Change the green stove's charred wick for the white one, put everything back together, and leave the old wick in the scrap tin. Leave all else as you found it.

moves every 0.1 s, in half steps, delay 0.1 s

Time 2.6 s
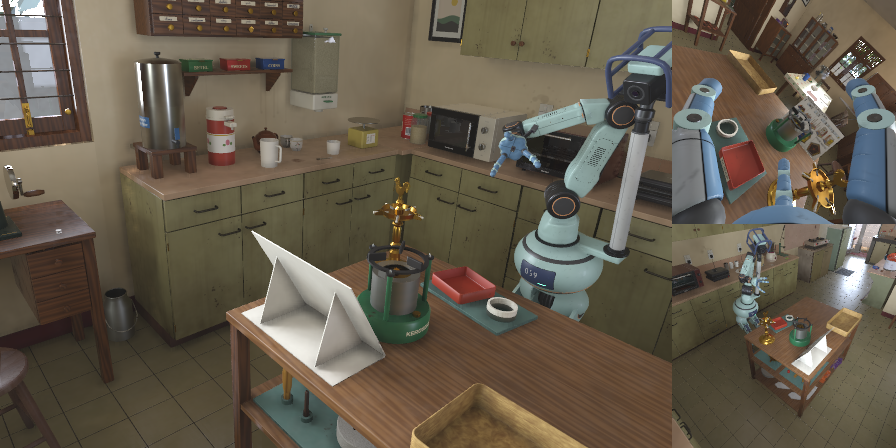C522 R648599653468513406406484529142t500418647i571541647m429541647e746563688

hold
R500496500
R500486500e500486502
R500472500e501472504
R500462500e501462506
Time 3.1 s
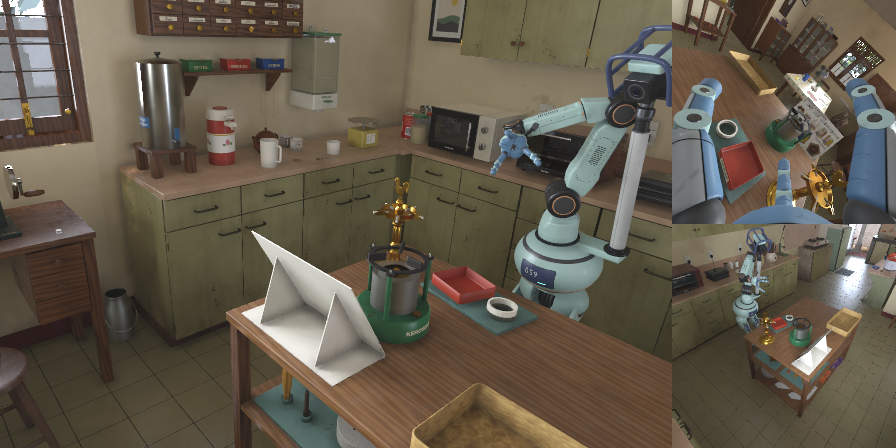C522 R648597653468513406406484529142t500418647i571541647m429541647e746562688

R500452500e505460503
R500450500e505460503
R500450500e502460502
R500456498e500460502
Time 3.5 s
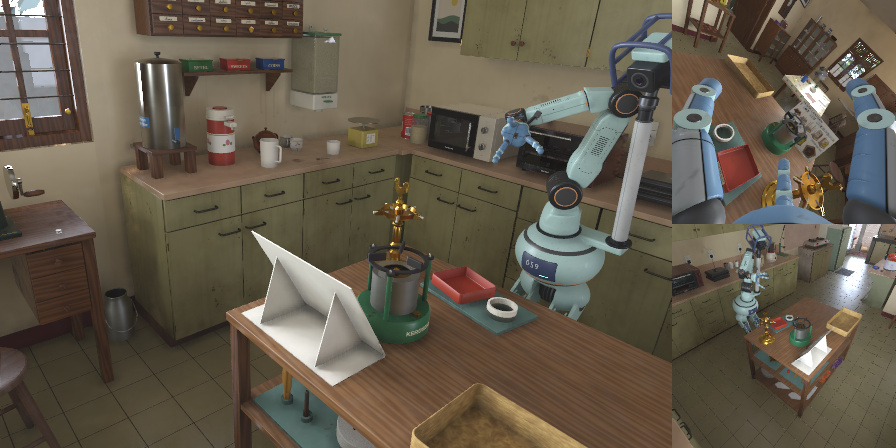C522 R648586653468513406406484529142t500418647i571541647m429541647e747554688

R500458498e500460502
R500458500e498460502
R500458500e498458502
R500458500e498456502
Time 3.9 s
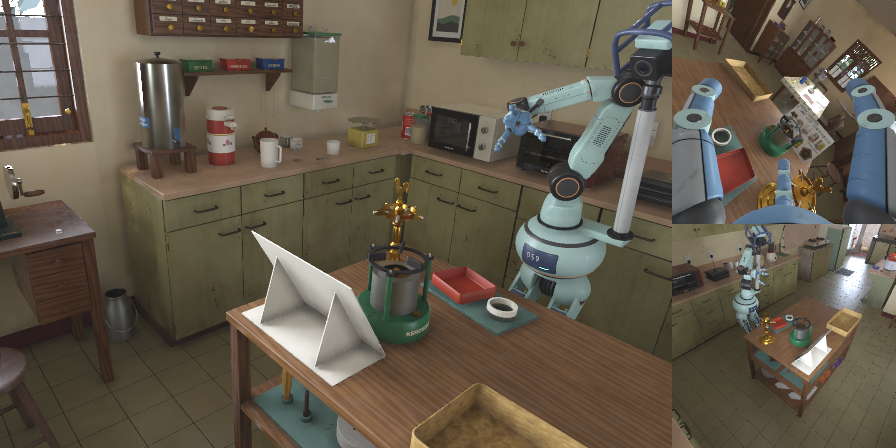C522 R648576653468513406406484529142t500418647i571541647m429541647e748545689

R500458500e498454502
R500456498e498452502
R498458498e499452504
R500462500e497454503
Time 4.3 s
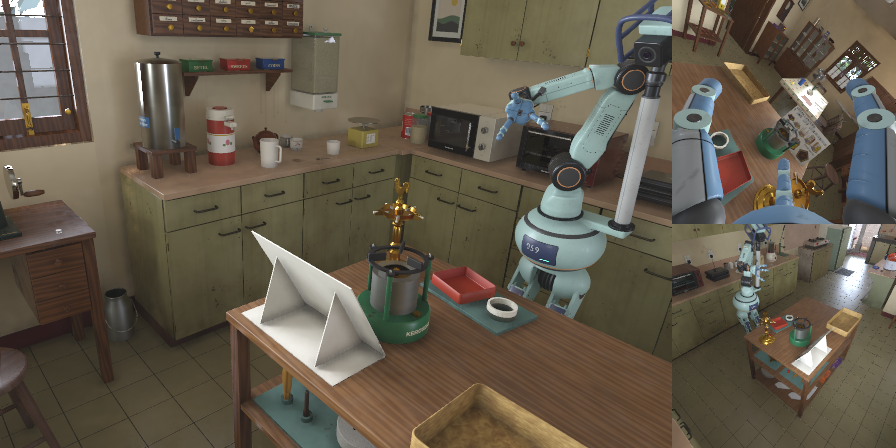C522 R648567653468513406406484529142t500418647i571541647m429541647e748535689

R500474500e495454503
R500490500e495468503
hold
hold
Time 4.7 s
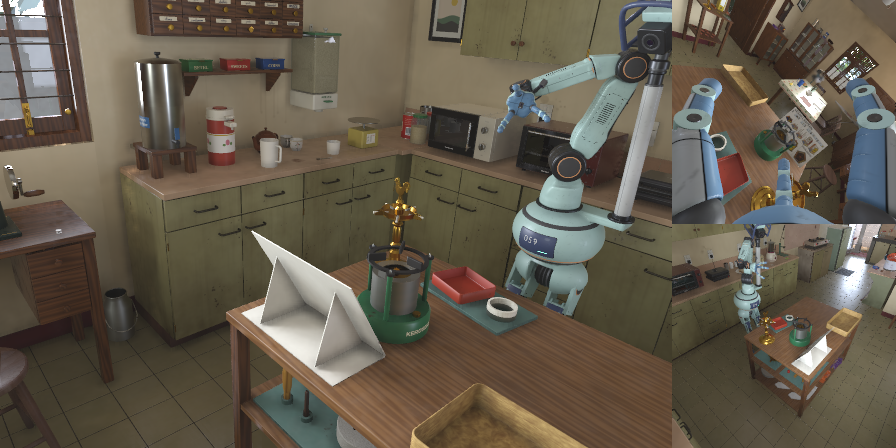C522 R648562653468513406406484529142t500418647i571541647m429541647e747526690

hold
hold
hold
B500499502
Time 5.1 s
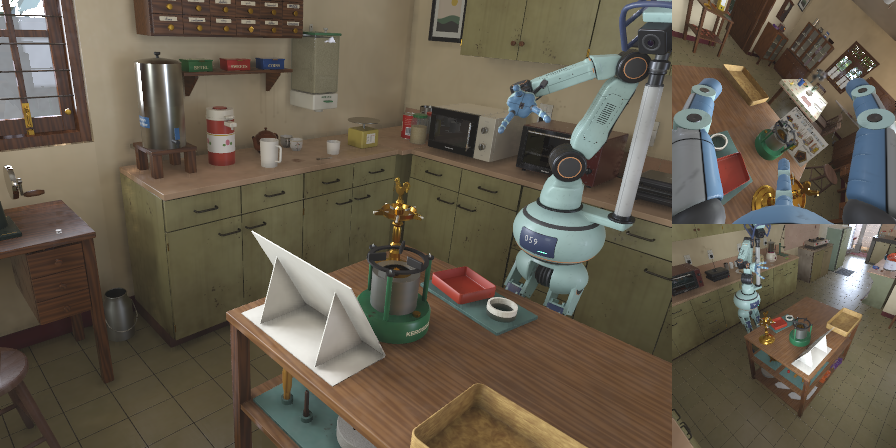C522 R648562654468513406406484529142t500418647i571541647m429541647e747526690

B499497508
B498493518
B496488528
B495484538
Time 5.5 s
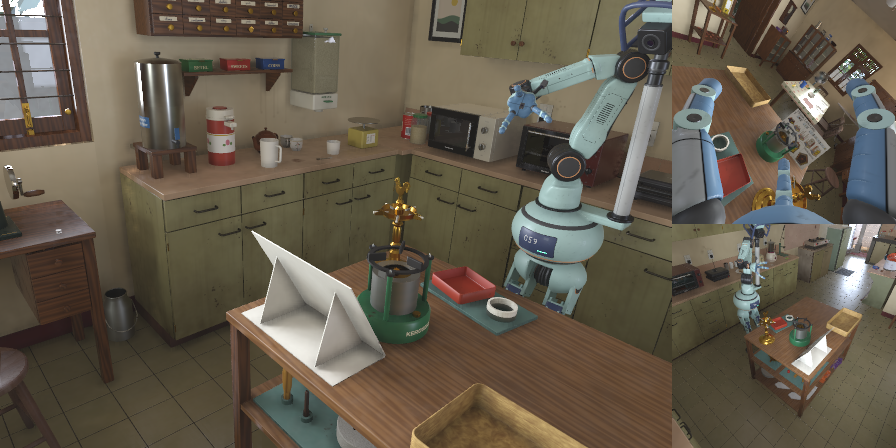C522 R649562653472513405405484526142t500418647i571541647m429541647e747526692

B494481547
B493478556
B493475562
B492472569
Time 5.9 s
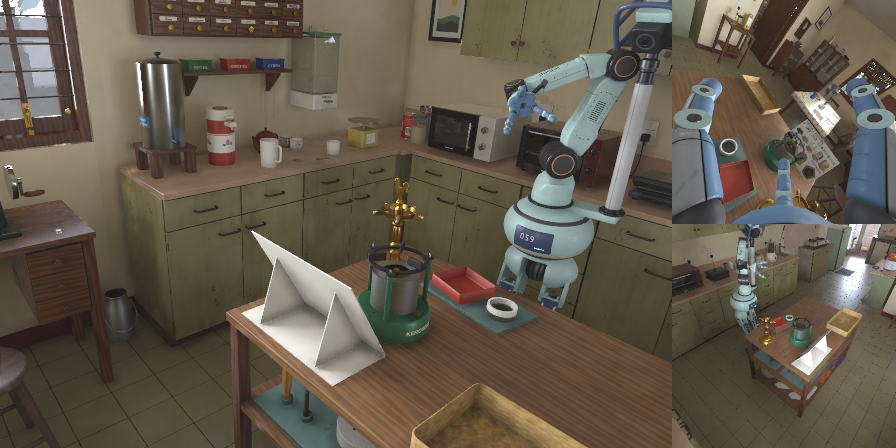C522 R654562652486513402402484512142t500418647i571541647m429541647e744526704

B492470573
B491469576
B491468579
B491467581
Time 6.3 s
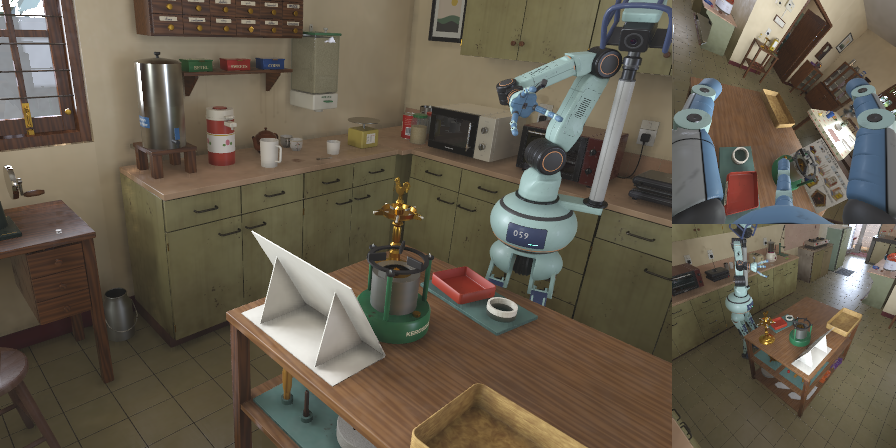C522 R660562651508513401402484490142t500418647i571541647m429541647e737526722

B491466581
B491468578
B492469576
B493472571
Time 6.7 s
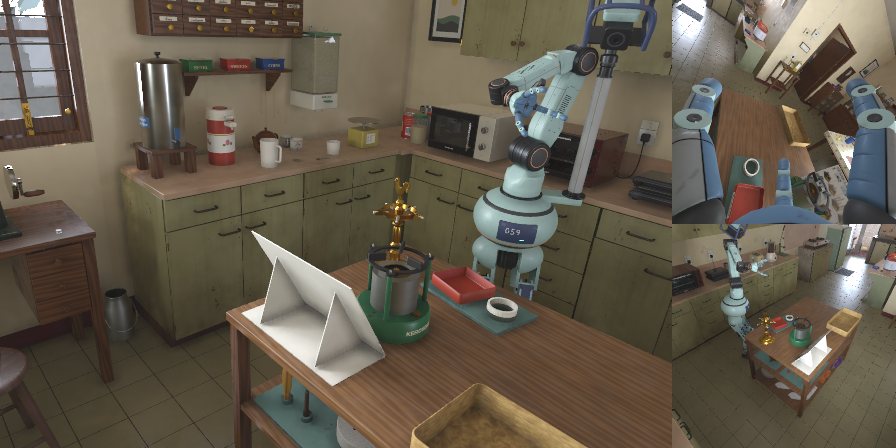C522 R667562653532513406407484466142t500418647i571541647m429541647e725526740

B493474565
B493476558
B493479552
B494483543
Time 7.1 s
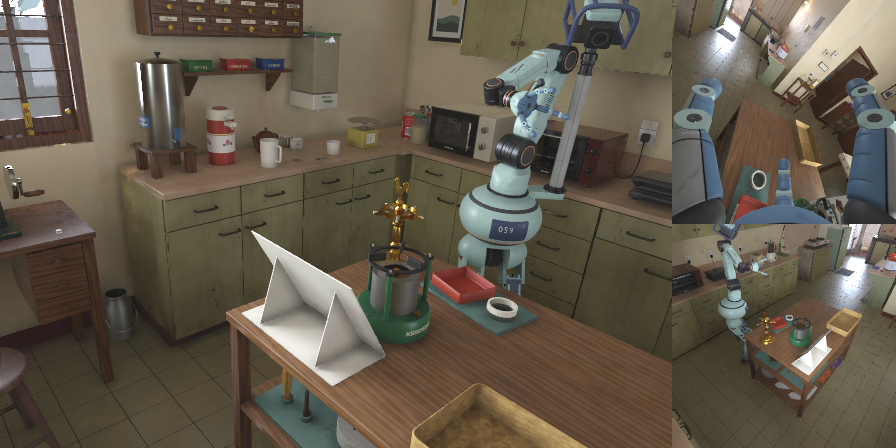C522 R672562654549513414416484449142t500418647i571541647m429541647e712526751

B496486534
B497490524
B498494515
hold
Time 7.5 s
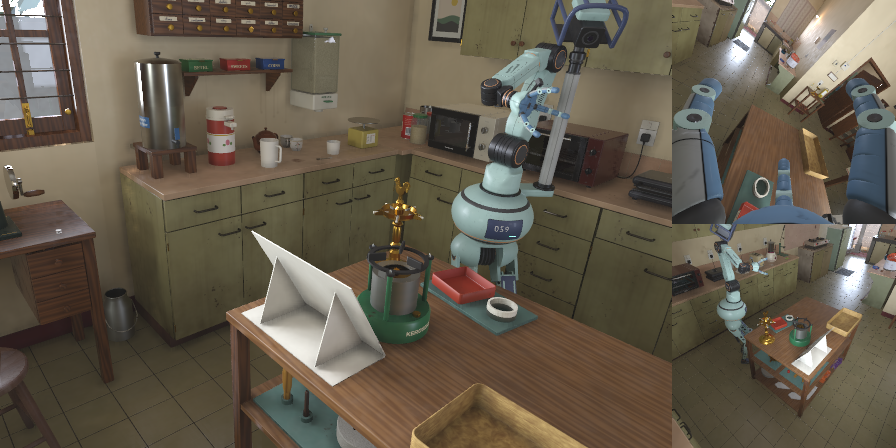C522 R674562656557513419421484441142t500418647i571541647m429541647e704526757

B498499503
B495498505
B491496510
B487494514
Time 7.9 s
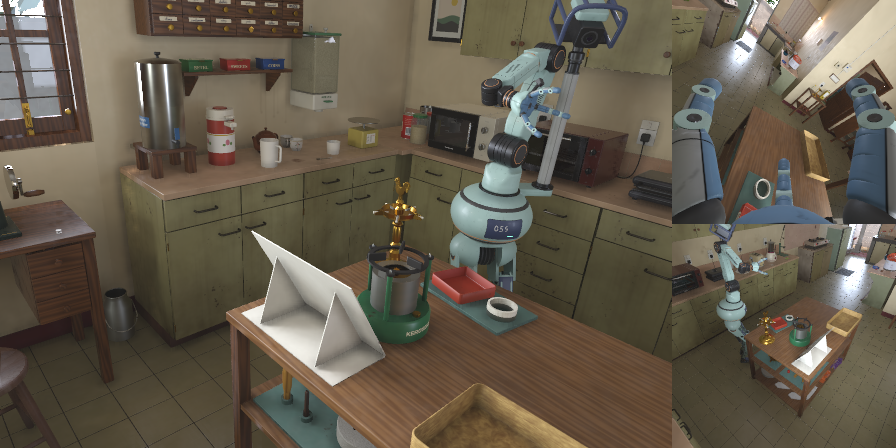C522 R675562657559513420422484440142t500418647i571541647m429541647e702526758

B484492519
B481490522
B478488526
R498500500 B474487530
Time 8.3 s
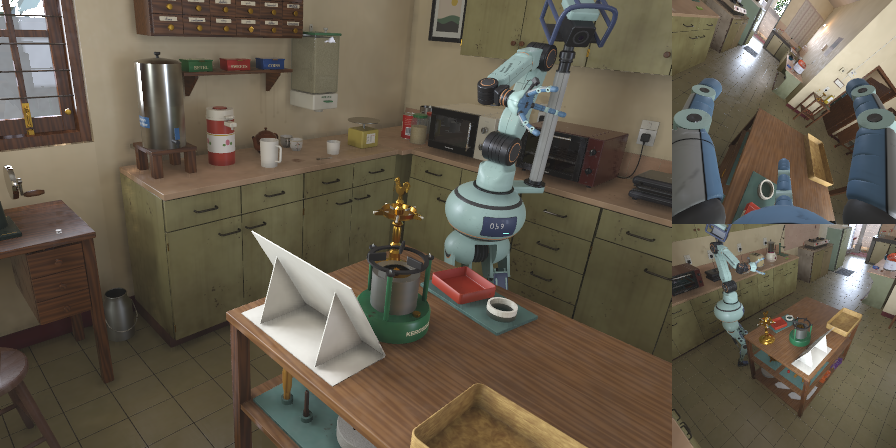C522 R676562664563513424425484435142t500418647i571541647m429541647e698526766

B472486533
B469484536
B466482540
B463480544
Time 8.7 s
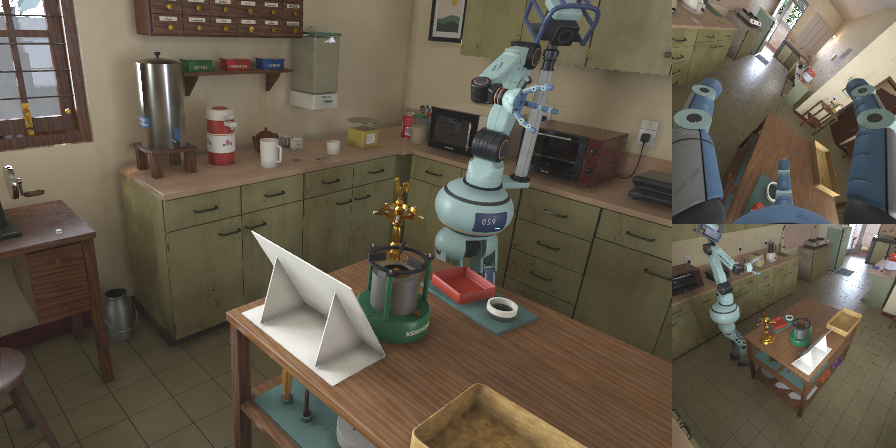C522 R676562676571513431432484428142t500418647i571541647m429541647e688526779

B461479546
B457477551
B456476552
B453474556
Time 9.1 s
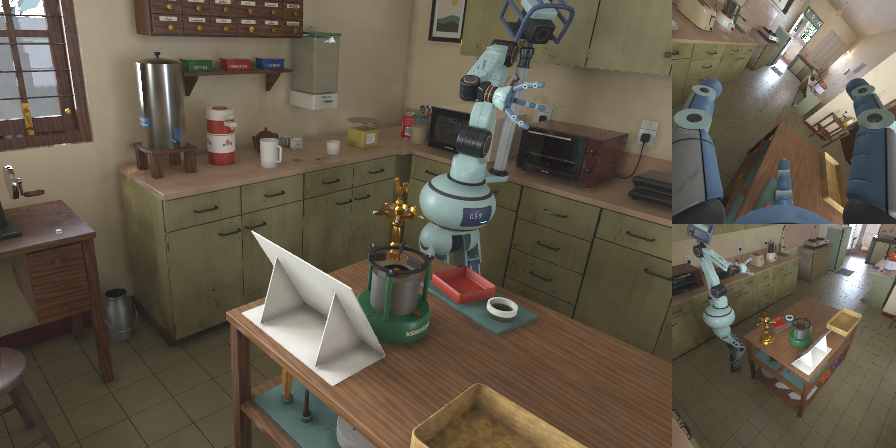C522 R674562694580513442444484419142t500418647i571541647m429541647e671526797

B451473558
B448472561
B447471563
B445469566
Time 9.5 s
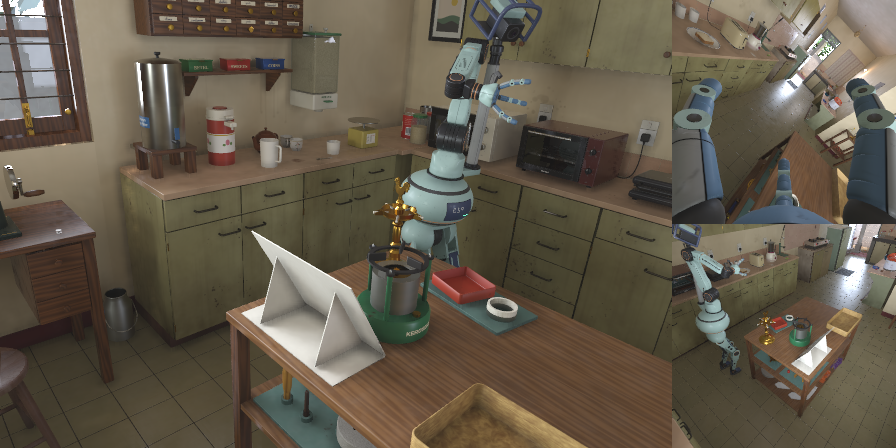C522 R668562715589513457459484410142t500418647i571541647m429541647e647526815

B444468567
B442467569
B440466572
B438465574
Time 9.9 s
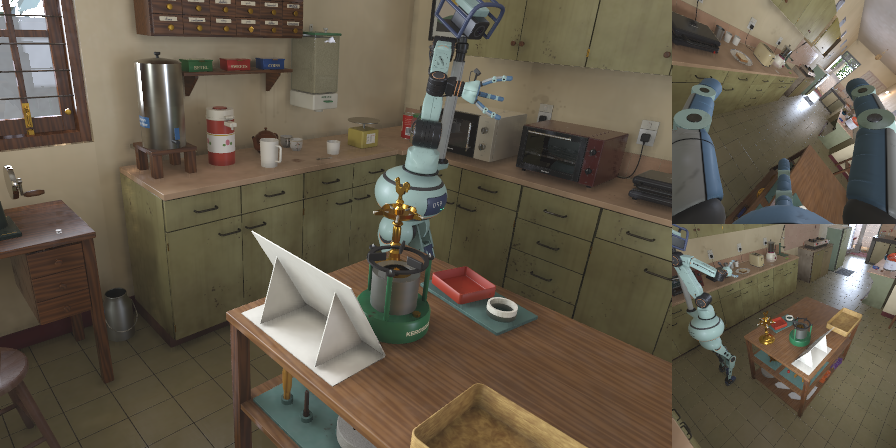C522 R657562737596513476479484404142t500418647i571541647m429541647e616526831

B438465574
B436463576
B436463577
B436463577
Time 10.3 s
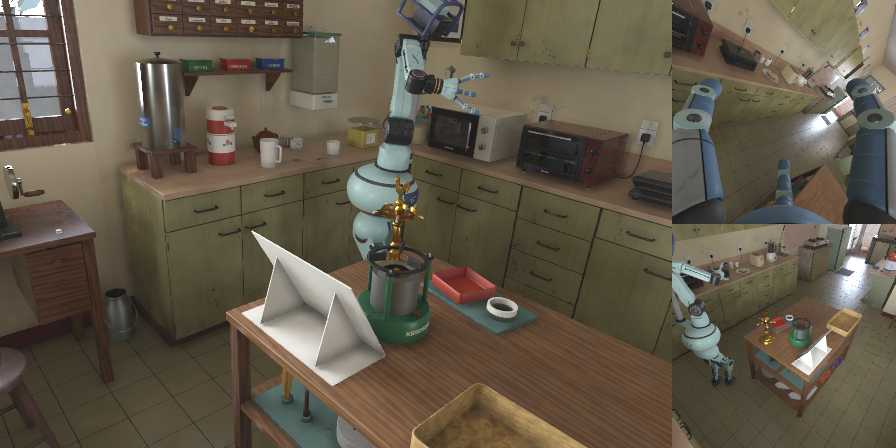C522 R638562758599513499501484401142t500418647i571541647m429541647e578526840

B435463578
B435463578
B434462580
B433461581
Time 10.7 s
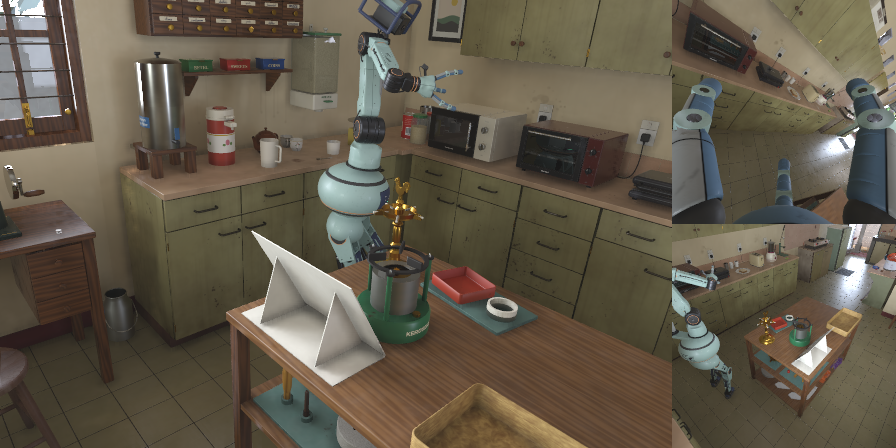C522 R616562775597513522524484404142t500418647i571541647m429541647e538526841

B433461581
B434462579
B435463577
B436464576
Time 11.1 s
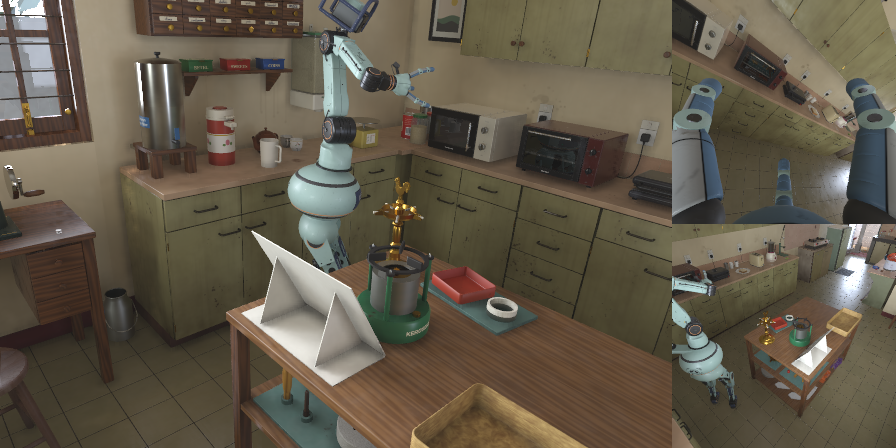C522 R588562786589513545546484413142t500418647i571541647m429541647e497526831

B435463578
B438464575
B437464575
B439465574
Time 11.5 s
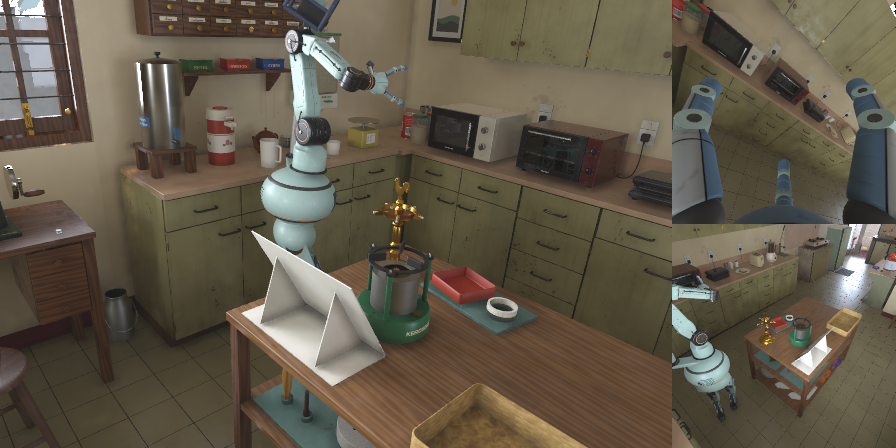C522 R561562791576513564565484426142t500418647i571541647m429541647e462526813

B440466572
B442467569
B444469567
B446470565
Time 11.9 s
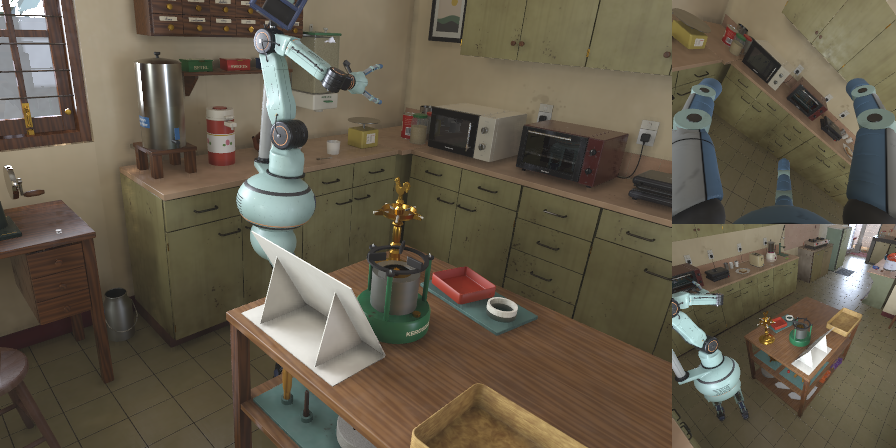C522 R535562789561513579579484441142t500418647i571541647m429541647e433526789

B446470564
B449472560
B450473559
B454475555
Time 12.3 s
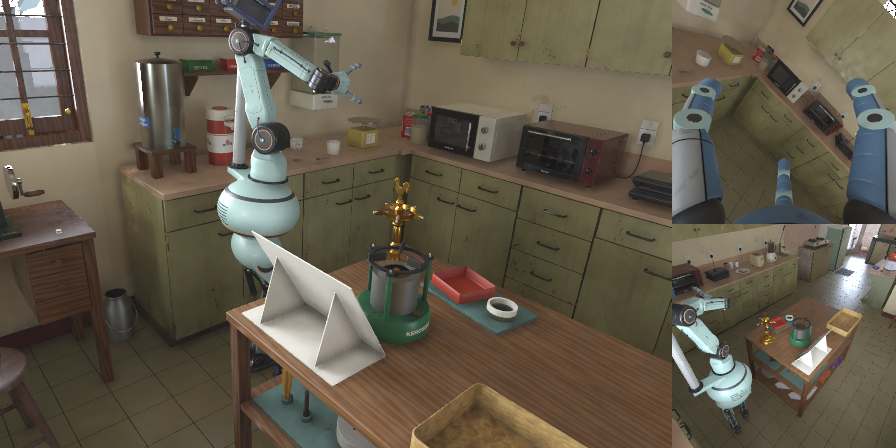C522 R513562783545513589589484458142t500418647i571541647m429541647e413526764

B456476552
B458478549
B461479546
B465481542
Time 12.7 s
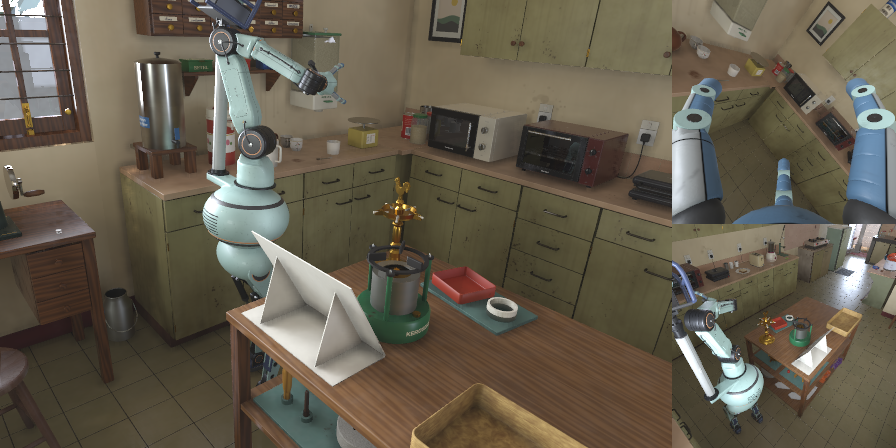C522 R496562775530513594595484472142t500418647i571541647m429541647e399526739

B467482539
B470484535
B473486532
B476488529
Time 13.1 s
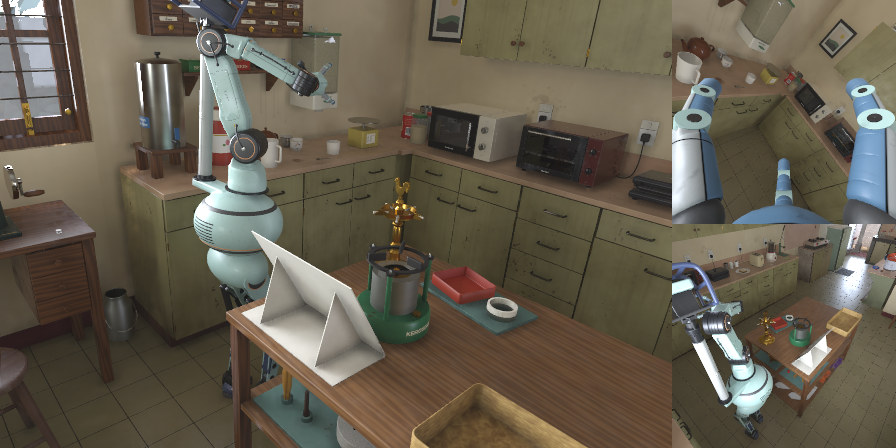C522 R485562767519513597597484483142t500418647i571541647m429541647e393526720

B479490525
B482491521
B485493516
B488494513
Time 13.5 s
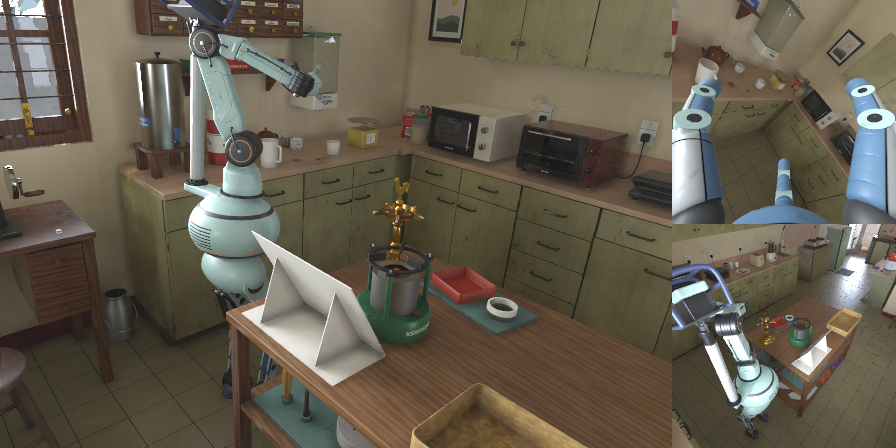C522 R478562762512513598598484490142t500418647i571541647m429541647e389526708

B492496509
B496498505
B498500503
B496502504
